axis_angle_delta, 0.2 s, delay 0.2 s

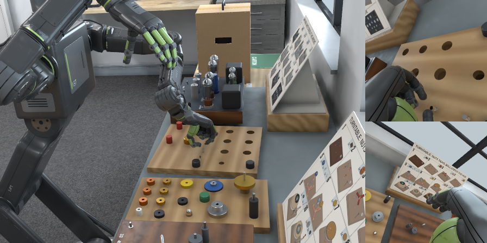R 422 -339 453, 0 0 -100, 97 -26 0, 96, tips 15 -12 123, 21 106 124, 4 106 125, -13 107 122, -28 104 102. L 487 12 41, 1 0 -100, -81 -59 -1, 8, tips 18 -31 106, 18 -63 108, 6 -43 75, -10 -40 66, -22 -39 60. Base. Camera 650 -1253 735, -16 89 -42, 99 14 -7

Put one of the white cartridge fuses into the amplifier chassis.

right position: 0.0 0.0 0.0; rotation: -1.00 0.04 0.06 0.1
left position: 0.0 0.0 -2.0; rotation: -0.38 0.71 -0.59 0.6; gripper: 0.8; thumb: 0.0 0.0 0.0; index: 0.0 -0.1 0.0; middle: 0.0 0.0 0.0; ring: 0.0 0.0 0.0; little: 0.0 0.0 0.0
base: 0.0 0.0 0.0
